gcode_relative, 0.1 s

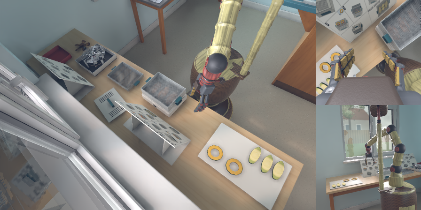R 460 189 976, 21 -12 -97, -46 -89 1, 95. Base. Camera 851 485 1780, -25 -45 -86, -76 64 -11

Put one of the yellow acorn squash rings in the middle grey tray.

G91 G1 X6.8 Y23.8 Z-2.9 A0.5 B-0.1 C4.8 S95.3
